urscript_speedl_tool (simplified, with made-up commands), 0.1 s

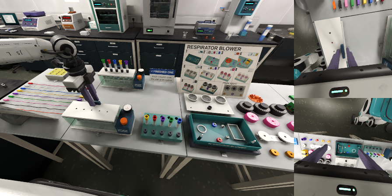R 415 149 106, 0 100 0, -99 0 16, 128. L -266 383 351, 1 100 -1, 12 0 99, 26. Base. Head 9 46. Camera 516, 0 72 70, 100 0 0

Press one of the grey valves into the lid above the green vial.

right: speedl(in_tool([0.000, 0.000, 0.000, 0.00, 0.00, 0.00]), a=5)
right: rq_move(0)
left: speedl(in_tool([-0.047, -0.021, -0.112, 0.00, -0.01, 0.79]), a=5)
left: rq_move(190)
set_base([0.000, 0.000, 0.00])
set_head([0.00, 0.00])
